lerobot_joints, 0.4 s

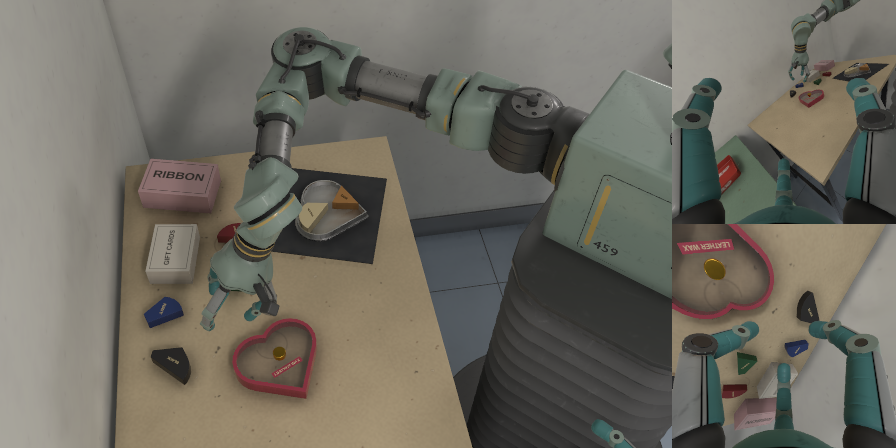R joints 88 85 -95 118 -143 92 -115, 424 -506 123, 30 -23 -93, 52 -77 36, 65, tips 0 -41 146, 35 20 147, -35 20 147. L joints 31 29 -10 115 -96 84 -146, 443 69 285, 6 -100 -7, -99 -7 12, 142, tips 0 82 147, 71 -41 147, -71 -41 147. Torso joints 356. Base. Camera 842 38 1139, -50 -38 -77, -59 81 -1
{"right_j1.pos": 88.3, "right_j2.pos": 84.8, "right_j3.pos": -95.4, "right_j4.pos": 118.1, "right_j5.pos": -142.6, "right_j6.pos": 91.9, "right_j7.pos": -115.4, "right_grip.pos": 46, "right_thumb_x.pos": 0.0, "right_thumb_y.pos": -40.6, "right_thumb_z.pos": 146.4, "right_index_x.pos": 35.0, "right_index_y.pos": 20.1, "right_index_z.pos": 146.9, "right_middle_x.pos": -34.8, "right_middle_y.pos": 20.1, "right_middle_z.pos": 146.8, "left_j1.pos": 31.5, "left_j2.pos": 29.0, "left_j3.pos": -10.2, "left_j4.pos": 114.9, "left_j5.pos": -96.2, "left_j6.pos": 84.1, "left_j7.pos": -146.1, "left_grip.pos": 100, "left_thumb_x.pos": 0.0, "left_thumb_y.pos": 82.0, "left_thumb_z.pos": 146.6, "left_index_x.pos": 71.1, "left_index_y.pos": -41.0, "left_index_z.pos": 146.5, "left_middle_x.pos": -71.1, "left_middle_y.pos": -41.0, "left_middle_z.pos": 146.5, "t1.pos": 355.5, "forward.pos": 0.0, "left.pos": 0.0, "turn_left.pos": 0.0}

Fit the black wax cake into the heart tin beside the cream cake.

{"right_j1.pos": 86.6, "right_j2.pos": 69.2, "right_j3.pos": -95.1, "right_j4.pos": 76.9, "right_j5.pos": -120.6, "right_j6.pos": 94.2, "right_j7.pos": -139.9, "right_grip.pos": 46, "right_thumb_x.pos": 0.0, "right_thumb_y.pos": -40.4, "right_thumb_z.pos": 147.0, "right_index_x.pos": 35.3, "right_index_y.pos": 20.3, "right_index_z.pos": 147.0, "right_middle_x.pos": -34.6, "right_middle_y.pos": 20.5, "right_middle_z.pos": 146.9, "left_j1.pos": 31.4, "left_j2.pos": 29.0, "left_j3.pos": -10.1, "left_j4.pos": 115.0, "left_j5.pos": -96.2, "left_j6.pos": 84.1, "left_j7.pos": -146.1, "left_grip.pos": 100, "left_thumb_x.pos": 0.0, "left_thumb_y.pos": 82.0, "left_thumb_z.pos": 146.6, "left_index_x.pos": 71.1, "left_index_y.pos": -41.0, "left_index_z.pos": 146.5, "left_middle_x.pos": -71.1, "left_middle_y.pos": -41.0, "left_middle_z.pos": 146.5, "t1.pos": 355.5, "forward.pos": 0.0, "left.pos": 0.1, "turn_left.pos": 0.0}
